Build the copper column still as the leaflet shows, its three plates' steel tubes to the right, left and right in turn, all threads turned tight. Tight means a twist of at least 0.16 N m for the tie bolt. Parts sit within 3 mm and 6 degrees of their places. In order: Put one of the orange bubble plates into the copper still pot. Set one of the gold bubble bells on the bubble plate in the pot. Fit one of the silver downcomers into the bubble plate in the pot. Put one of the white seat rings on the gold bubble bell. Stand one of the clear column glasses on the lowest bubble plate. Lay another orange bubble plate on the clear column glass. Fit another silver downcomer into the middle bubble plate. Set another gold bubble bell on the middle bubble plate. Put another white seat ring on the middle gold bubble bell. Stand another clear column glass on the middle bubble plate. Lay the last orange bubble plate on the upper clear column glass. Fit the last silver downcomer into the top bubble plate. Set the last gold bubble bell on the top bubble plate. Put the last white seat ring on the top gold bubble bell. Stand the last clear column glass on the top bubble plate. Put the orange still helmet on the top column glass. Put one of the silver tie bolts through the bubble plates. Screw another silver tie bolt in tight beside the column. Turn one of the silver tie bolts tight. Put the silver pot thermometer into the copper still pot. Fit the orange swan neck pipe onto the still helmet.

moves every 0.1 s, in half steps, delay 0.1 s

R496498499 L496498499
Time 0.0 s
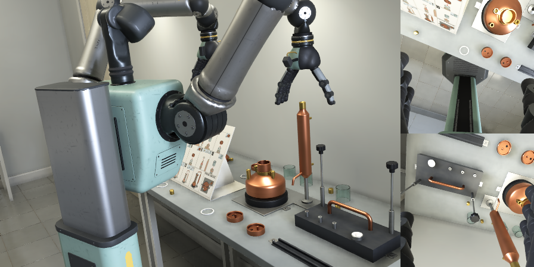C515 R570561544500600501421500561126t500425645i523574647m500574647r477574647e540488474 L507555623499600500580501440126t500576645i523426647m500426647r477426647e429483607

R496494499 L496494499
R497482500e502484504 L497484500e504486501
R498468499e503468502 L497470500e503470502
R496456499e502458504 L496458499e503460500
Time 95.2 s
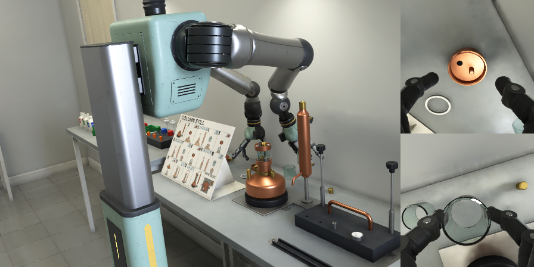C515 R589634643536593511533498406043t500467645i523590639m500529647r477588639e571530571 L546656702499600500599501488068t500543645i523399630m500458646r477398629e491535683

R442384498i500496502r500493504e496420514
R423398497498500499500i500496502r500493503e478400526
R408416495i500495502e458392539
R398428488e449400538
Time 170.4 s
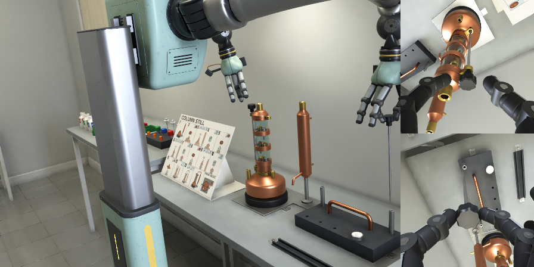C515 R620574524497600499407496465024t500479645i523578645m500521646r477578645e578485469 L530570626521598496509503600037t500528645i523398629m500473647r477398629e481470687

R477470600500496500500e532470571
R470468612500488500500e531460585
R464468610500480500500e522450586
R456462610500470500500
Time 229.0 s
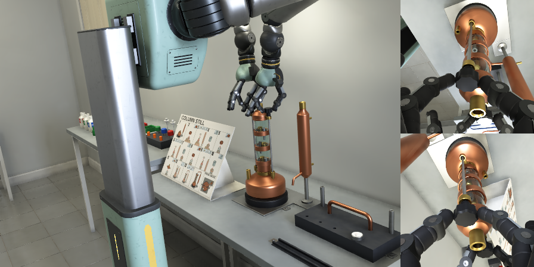C515 R552578606489598519407497463027t500474645i523584642m500520647r477580645e589479531 L539579626502598480596504527028t500524644i523422645m500478646r477422645e487481687

R500498500500404500500m500500499e488476533 L495498497500394500500
R500500500500404500500 L496500495500396500500
R500498500500404500500 L496500495500398500500e519504489
R500498500500424500500t500501500 L498500496500418500500
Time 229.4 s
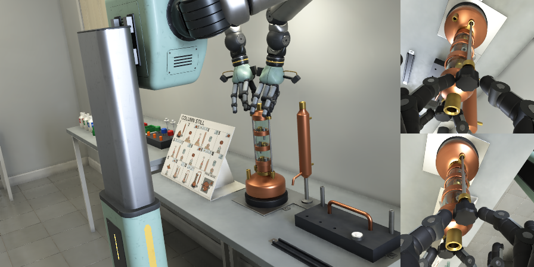C515 R552578606480598507454497411030t500473645i523584642m500520646r477578645e587475537 L538579626516598487550503587029t500524645i523421644m500478646r477420644e484485689

R500498500500466500500i500505497m500502501r500507496 L499498497500460500500
Rt500502500 Lt500499499
Rt500502500i500507496m500502500r500509495 Lt500499500
Rt500502500i500508495m500502500r500509495
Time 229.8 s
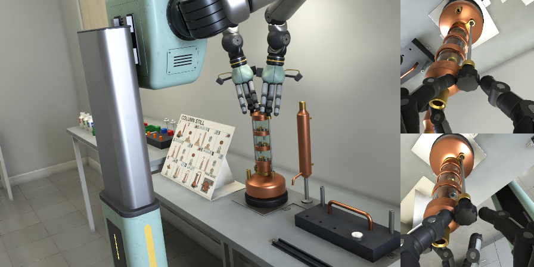C515 R553578606479598499487497401030t500473645i523587641m500521647r477583642e585472542 L539579625520598494514503599029t500524644i523420644m500478646r477420644e487485688

Rr500508496
Rt500502500r500505497 Lm500501501
R497498498m500501500
Rt500502500
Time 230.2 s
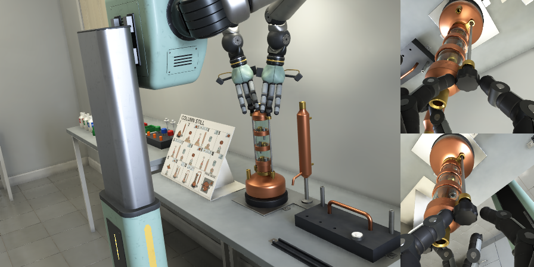C515 R553578606479598499487497401031t500474645i523594636m500523647r477594637e585473542 L539579625520598494514503599028t500524645i523420644m500478646r477420644e487485688

R497498498r500499500 Lm500501500
Rr500499500 Lm500501499
Rr500505496 Lt500499499
Rt500501500i500508493m500498500r500516487 Lt500496499i500477485m500507498r500477486
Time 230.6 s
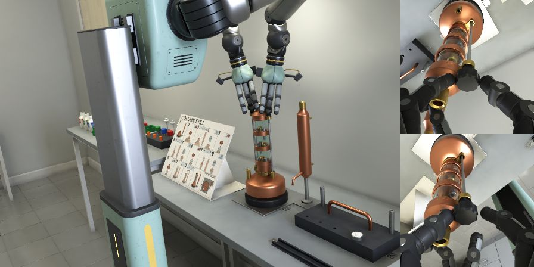C515 R552578606479598499487497401031t500475645i523595636m500524647r477586642e585472542 L539579625520598494514503599028t500524645i523420644m500478647r477420644e487485688

Rm500494500 L497498498500502500500t500487496i500481489m500521493r500482489
R499500497500498500500t500501500 Lt500479492i500492495m500533485r500492496
Rt500501500m500494500 Lt500476490i500507504m500535482r500507504
Rm500498499 L498498499500502500500t500476490i500506505m500535482r500507505
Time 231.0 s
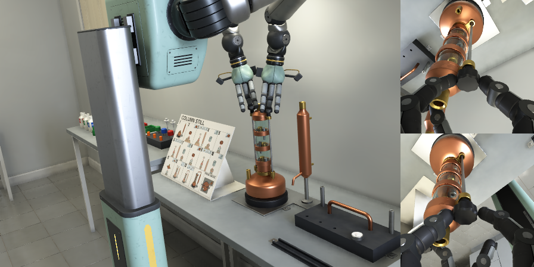C515 R553578606479598499487497401027t500475645i523602630m500520647r477596634e585472542 L538579625520598494515503599024t500522644i523403634m500481646r477404634e487485688

R497498498500504500500t500511497i500498502m500485494r500504497 L498498499500504500500i500507504r500507504
R497498498500514500500t500520492i500494505m500472486r500501499 L497498498500512500500i500507504r500507504e496494502
R497498498501550498500t500527489m500464480r500497503 L498498499500548500500i500502501r500507504e486484507
R497498498501584498500i500494505r500493505 L497498501500584500500i500497498r500507504
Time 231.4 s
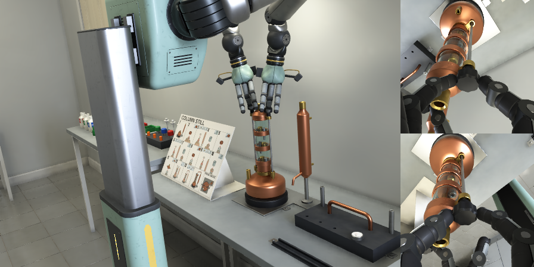C515 R553578606479598500483496402024t500476645i523601631m500517646r477599632e585473542 L538579625519598493520503598023t500522644i523414642m500481646r477413640e487484688

R498496496500568500500i500494505r500494505 L497498501501570498500r500506503
R498498496500526500500i500493505r500493505 L498498499501528498500
R499498497500506500500i500493505r500493504 L498498499500506500500
Ri500494504r500496503
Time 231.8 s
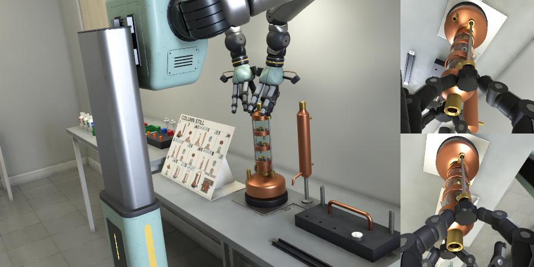C515 R552578606481598509444497417023t500477644i523593637m500517646r477592638e588477535 L538579625515598486559503581023t500522644i523414642m500481646r477420644e484483689

R499496497500502500500i500494504r500495503 L498498499500502500500
R498496496500538500500e502500489 L498498499500538500500
R496496495501578498500r500498501 L499498502500582500500
R498496496501568498500r500498501 L500498500500570500500
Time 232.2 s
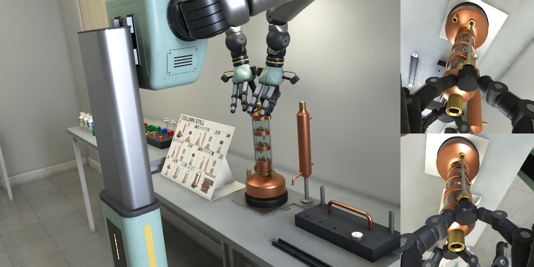C515 R552578606482598511434496425023t500477644i523586642m500518646r477586642e588477534 L538579626513598484568504573023t500521644i523414642m500481646r477421645e484483689

R498496496500530500500 L498496499501530498500
L496496499501506498500
hold
R499496497500502500500r500498501 L498498499500502500500
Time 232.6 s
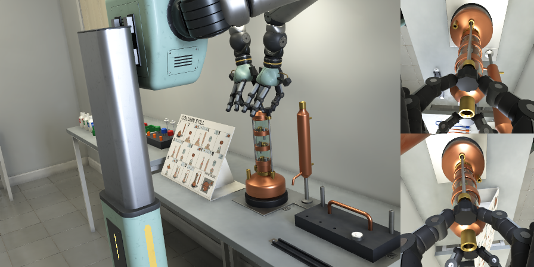C515 R552578606486598516415497447023t500477645i523585642m500518646r477584643e589479532 L539579626507598481587503549023t500521644i523414642m500481646r477421645e485482689

R498496496500518500500 L498498499500524500500e510492492
R498496496500534500500 L498498499500550500500
R498496496500528500500 L498498499500544500500
hold
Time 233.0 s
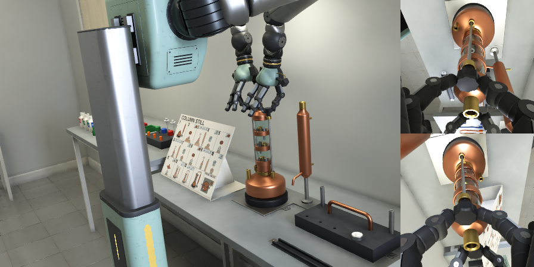C515 R552578606488598518409496458023t500477645i523585642m500518646r477583643e589479531 L539579626503598479595504532023t500521644i523414642m500481646r477421645e486480687

R499496497499504497500
hold
R499496497500502500500
hold
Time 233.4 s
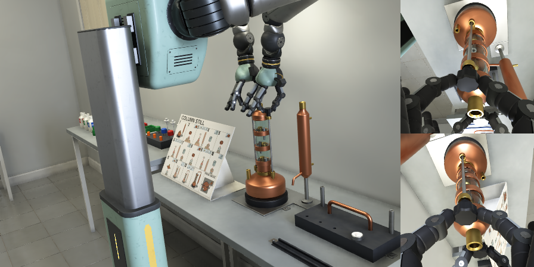C515 R552578606489598518407497463023t500477645i523585642m500518646r477582644e589479532 L539579626502598479597504525023t500521644i523414642m500481646r477421645e487480687

Rt500521491m500469484r500499500 Lt500480492m500530486r500501500
Rt500509497m500486495 Lt500491497i500499499m500514495
Rt500499500m500500501r500501500 Lt500501500i500499500m500500501r500499500
Rm500501500r500501500 Lm500499500r500499500
Rt500499500
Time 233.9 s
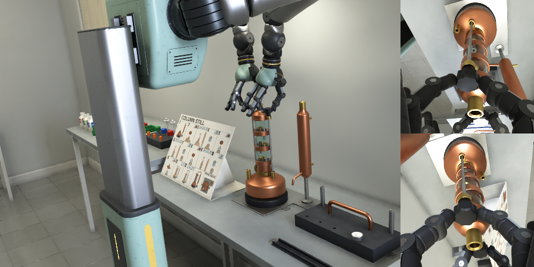C515 R552578606489598518407496463025t500476645i523585642m500519647r477582644e589479531 L539579626501598479597504525025t500522644i523415643m500480646r477422645e487480687

Rm500500499 L498498499500502500500t500500499m500500499
Rt500498500m500501500 Lt500502500m500498500r500499499
Rt500496500m500503500 L498486499t500503500i500501501m500496500
L497470498t500503500
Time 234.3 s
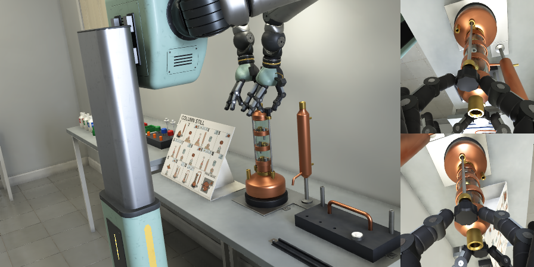C515 R552578606489598518407496463029t500474645i523585642m500521647r477582644e589479531 L539579626501598479597504524028t500524644i523413641m500478646r477421645e487480687

R497498498t500498500i500501499r500501499 L492462504t500502500i500497498r500495498
Rt500501500i500509494m500503500r500510494 L488464514i500492494r500487493
Rt500501500i500510493r500515490 L476470537i500490493m500499500r500484490
Ri500511492r500515490 L462476561i500492494r500487491e435482529
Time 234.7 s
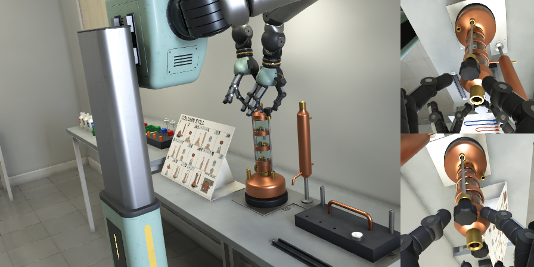C515 R552578606489598518407496463034t500471645i523587641m500524647r477585642e589479531 L537572627501598479597504524034t500527644i523412641m500475646r477415642e484476688

Ri500510492r500511492 L445480584504500501500i500488491r500489492
Ri500508493m500501500r500507494 L436482601510500499500r500493494
L433486606514500500500i500493494
L433490609516500501500r500499499e420494517
